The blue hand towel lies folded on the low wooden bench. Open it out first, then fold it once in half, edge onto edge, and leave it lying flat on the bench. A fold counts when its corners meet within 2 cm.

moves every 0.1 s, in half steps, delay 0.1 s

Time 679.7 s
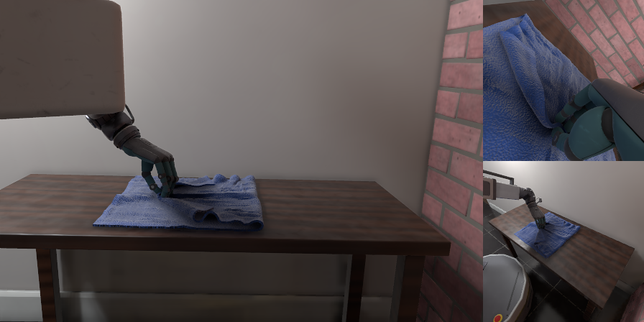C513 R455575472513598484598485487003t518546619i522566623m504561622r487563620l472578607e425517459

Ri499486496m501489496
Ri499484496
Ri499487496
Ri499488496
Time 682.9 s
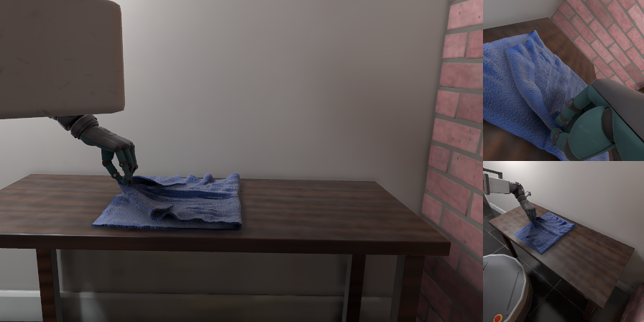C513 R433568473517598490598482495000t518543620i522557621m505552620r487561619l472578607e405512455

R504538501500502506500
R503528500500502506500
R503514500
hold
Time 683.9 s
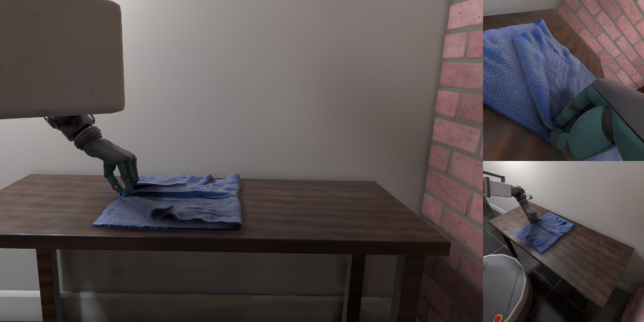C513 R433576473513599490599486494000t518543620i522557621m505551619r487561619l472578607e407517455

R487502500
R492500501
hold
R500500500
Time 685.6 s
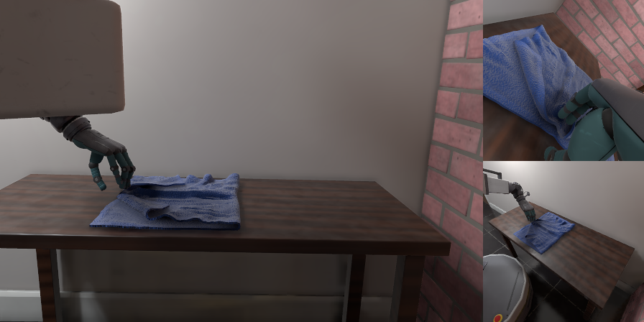C513 R428570473514599490599486495042t515519622i521576623m504577623r488577619l472578607e402513455

R515464510500472500500
R523462517500460500500
R529460519500450500500
R530472520500446500500
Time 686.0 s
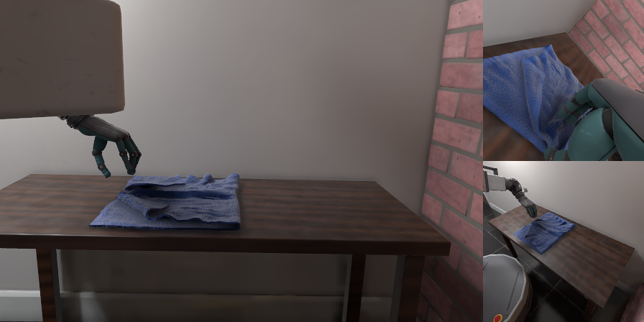C513 R431562476515599493598486517042t515519622i521576623m504577623r488577619l472578607e404506451

R532486521500444500500
R530496523500442500500
R532498521500442500500
R532498521500442500500
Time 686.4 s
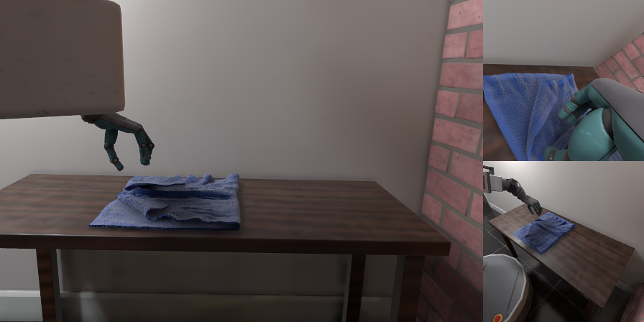C513 R437559480517599498583487555042t515519622i521576623m504577623r488577619l472578607e413502443

R533498523500442500500
R533498523500442500500
R534498521502442501500
R533500520502442501500
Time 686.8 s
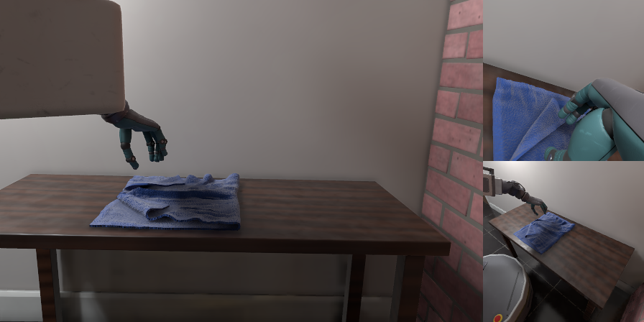C513 R443559485516599504554488584042t515519622i521576623m504577623r488577619l472578607e426501437

R532500521502442501500
R532500521500444500500
R532498521502446501500
R530498520502450501500
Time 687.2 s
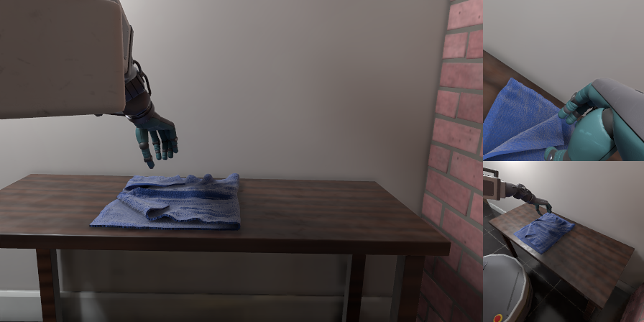C513 R449559489513599509516489598042t515519622i521576623m504577623r488577619l472578607e441500435

R531498519502452501500
R531502519502452501500
R531512519502450501500
R530522517502452501500
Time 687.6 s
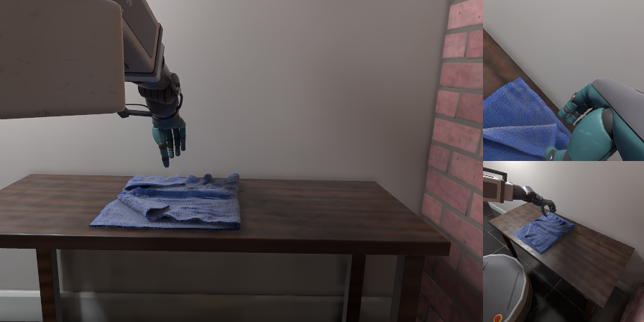C513 R455559494508599513482488598042t515519622i521576623m504577623r488577619l472578607e455501438

R527526515503458500500
R521522510503470500500
R512512505502484501500
hold
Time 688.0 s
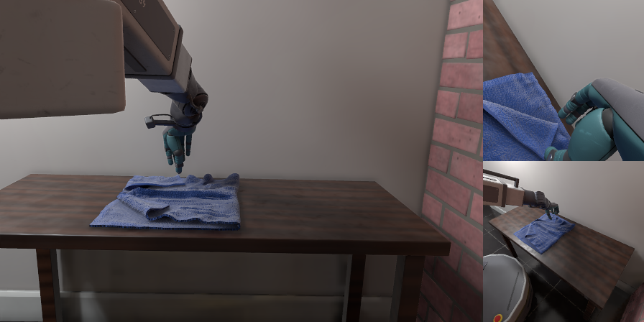C513 R460564496504599516457487589042t515519622i521576623m504577623r488577619l472578607e467506443

hold
R504522493502500501500t500502500m500499500r500499500l500499500
R505544488504500501500r500497500l500497500
R505548491t500507499i500497500m500498500l500498500
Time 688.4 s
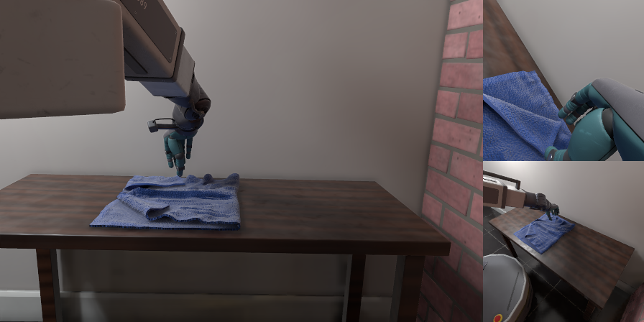C513 R460567495503598517456486589041t515520622i521576623m504576623r488576619l472577607e469508443

R503536497502500501500t500502500i500499500r500499500
R503520500t500501500r500499500
Rt500507498i500497500m500497499r500496500l500496501
Rt500499500i500498500m500499500r500499500l500500501
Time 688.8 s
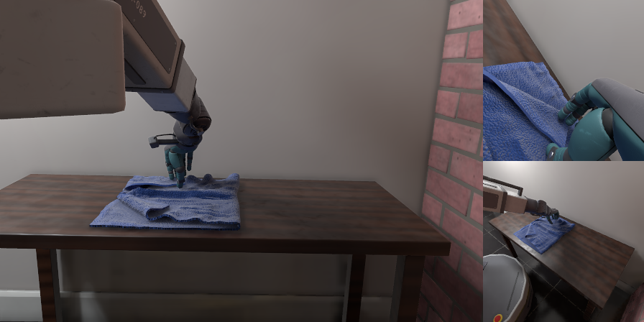C513 R460574495503598518456485589036t515524622i521575623m504574623r488574619l472575607e469515442

R500500500r500501500
hold
R501502498
R501502498
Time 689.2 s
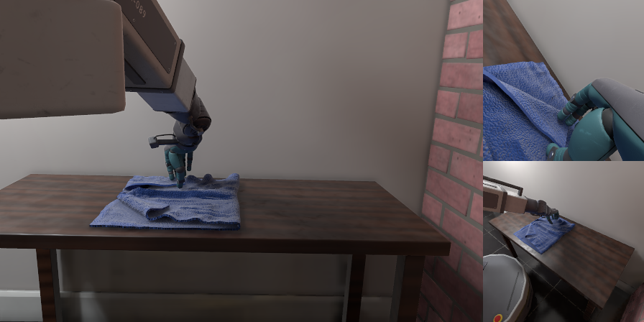C513 R460574495503598518456485589035t515523622i521573623m504574623r488574619l472575608e469515442

R501502498t500499500
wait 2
Rt500502500i500497500m500498500r500498500
Rt502517500i501493500m499493501r500492500
Rt504524497i501492500m499493501
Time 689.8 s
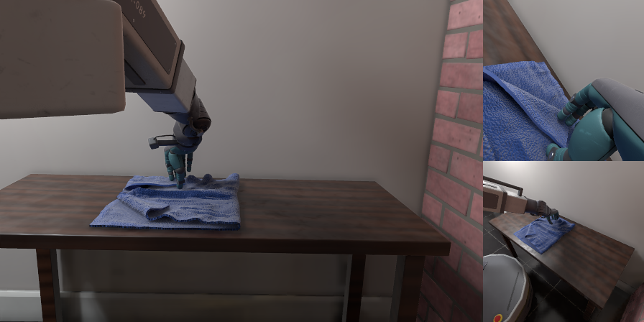C513 R460574495503598518456485589034t515523622i521572623m504573623r488573619l472575608e469515442

Rt503522496i501491499m500492501
Ri500489498m500490499
Rt501505498i499488497m500489498
Ri499489497m501489497
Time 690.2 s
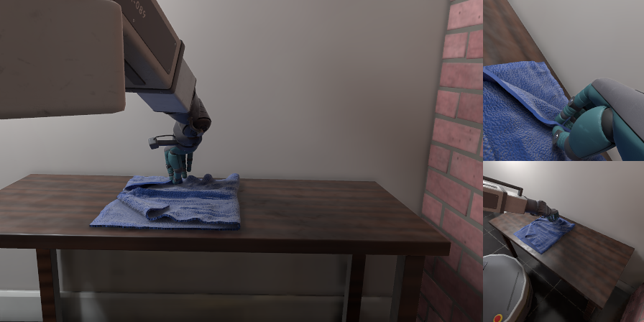C513 R460574495503598518456485589001t518546619i522562622m504563624r488566619l472575608e469515442

Ri499488497
hold
Ri499488497
hold
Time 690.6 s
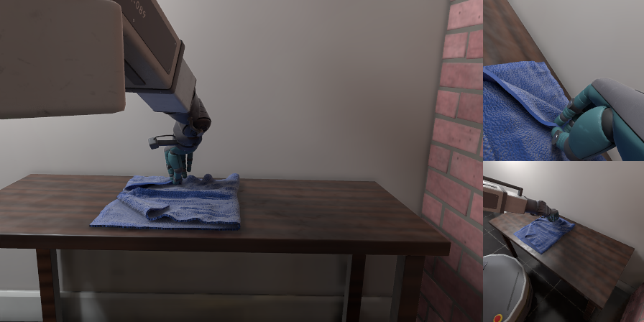C513 R460574495503598518456485589000t519544620i522559622m505554622r488566619l472575608e469515442

Ri499491497
Ri500494498
R497490503
R492476509
R486468514i499494498
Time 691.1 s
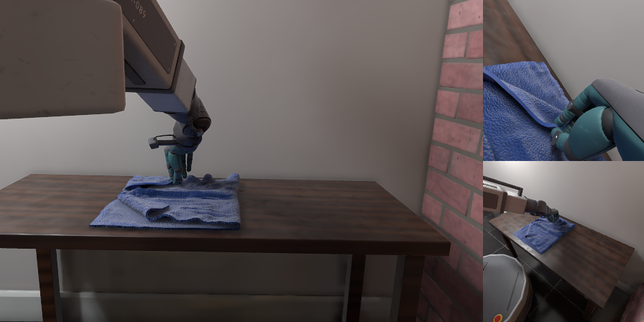C513 R460573495503598518456485589000t519543620i522558622m505554622r488566619l472575608e469515442

R483466517
R486476514i499493498
Ri499490497
hold
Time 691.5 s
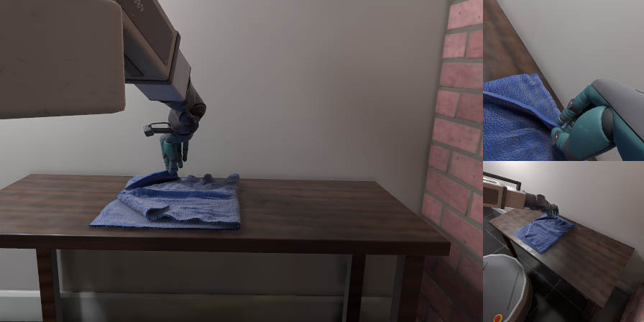C513 R456567498503598518456485589000t519543620i522559622m505554622r488566619l472575608e466510445

R503498500
Ri499491497
R489496509501488498500
R472492521504470495500
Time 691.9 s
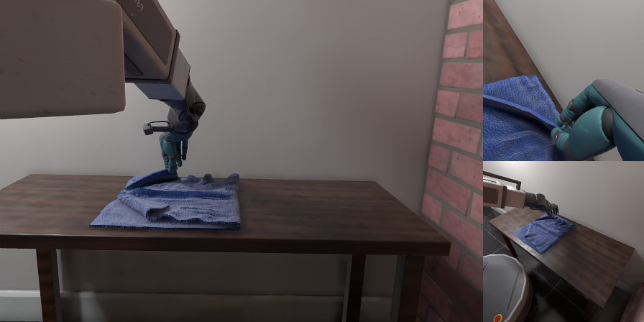C513 R456567498503598518456485589000t519543620i522558622m505554622r488566619l472575608e466509445

R460490529504460493500i499490497
R456492528504458493500
R454496527504456493500
R455500525502456491500
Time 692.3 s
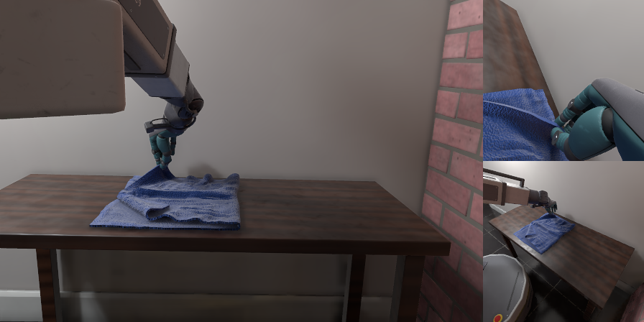C513 R449565503503598521435486575000t519543620i521558622m505553622r488566619l472575608e465508453

R454508521502458491500i500491497
R450512518502458491500
R453516515502462491500
R453520513501464493500i499490497
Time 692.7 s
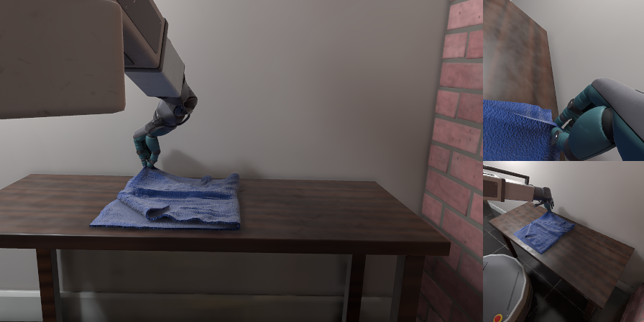C513 R439567508503597523414490551000t519543620i522558622m505553622r488566619l472575608e461509463

R458522509501470496500
R462520507501476496500
R476512503500484497500
R490504502i499491497
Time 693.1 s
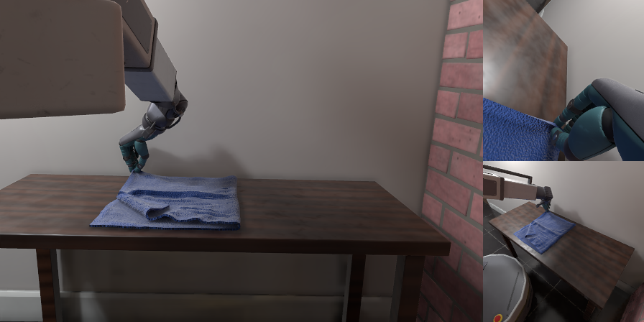C513 R429571510502597525405494530000t519543620i522558622m505553621r488566619l472575608e455512470

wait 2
Ri499490497
hold
R500506503
R499512504i499492497
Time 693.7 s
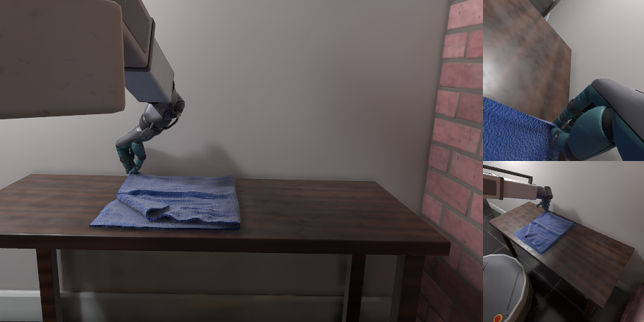C513 R428572510502597524404495527000t519543620i522558622m505553621r488566619l472575608e454513472

R499514504
R499510504
Ri499490497
hold
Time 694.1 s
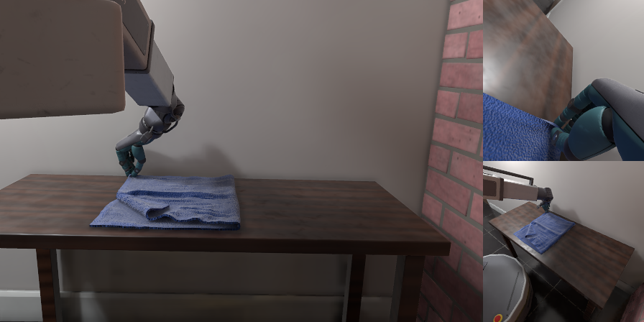C513 R428575511502597524404495527000t519543620i521558622m505553621r488566619l472575608e453515473

hold
R500500500t495488502i500506501m499512502r500498500l500490500
R498498499t494482502i499511502m499517502r500501500l500494500
R497496500t495477501i499516501m499518500r500505500l501500500
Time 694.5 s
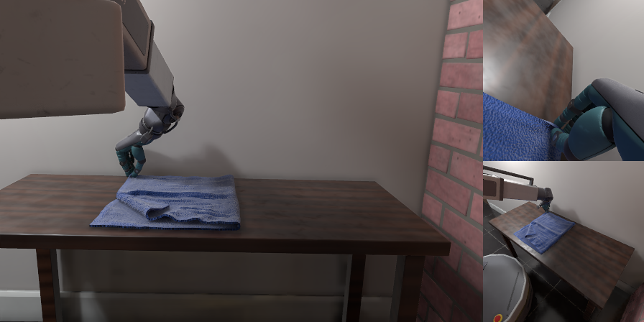C513 R427575511502597524404495527001t518541621i521558622m504555622r488565619l472573608e453515473

R497494500t499486500i500511500m500511500r500509500l501505500
R497492500t501495500m500505500l501504500
R497490500m500501500l500503500
R498484499t501501500r500501500
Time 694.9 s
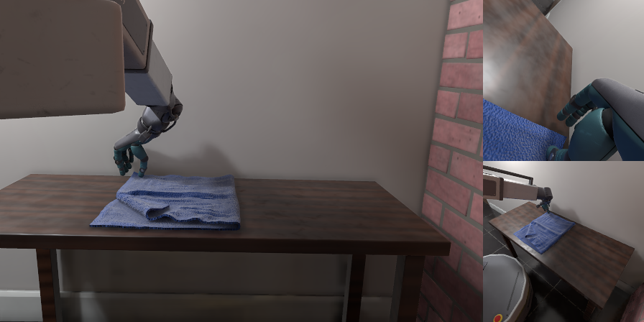C513 R426574511502597524404495527037t514521622i521573623m504573623r488573619l473573608e452514473

R497480497
R500472494i500499500
R502464491500498500500
R511460478499490502500
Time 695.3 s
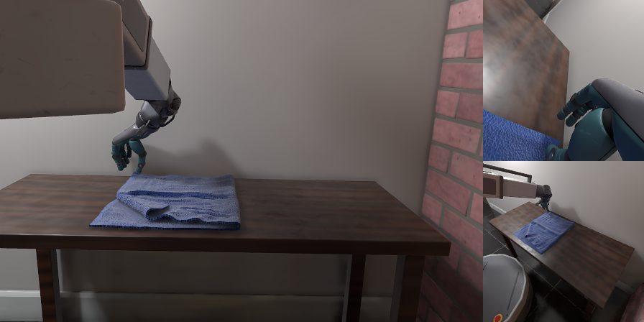C513 R426570511502597524404495527036t515522622i521573623m504573623r488574619l473575608e452511472

R521460466499480502500
R534464447496468502500
R540472434493458502500
R545484425492450504500
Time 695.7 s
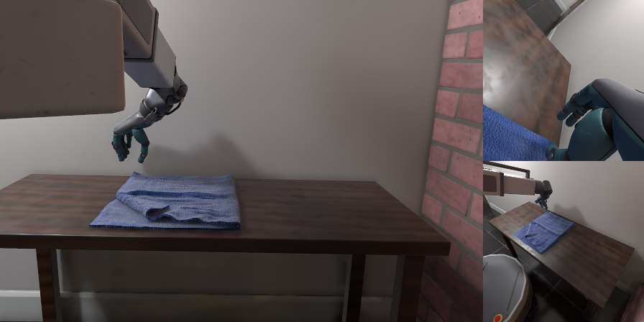C513 R429562504498597523401494514036t515522622i521573623m504573623r488574619l473575608e457504469

R547496422490446502500
R549500421489444501500
R549502421490444499500
R549502421490444499500
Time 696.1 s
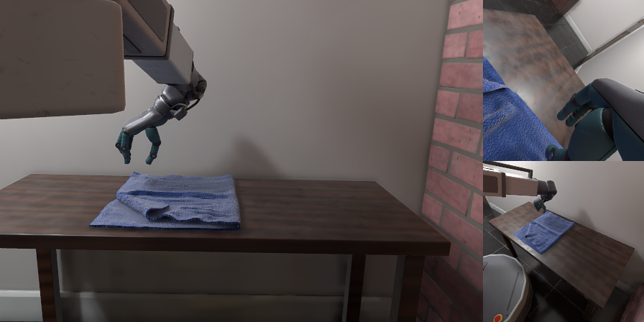C513 R438560487489598515403493478036t515522622i521573623m504573623r488574619l473575608e466502467

R547502419489444501500
R547500419489444501500
R546502421490446499500
R545510425490450499500
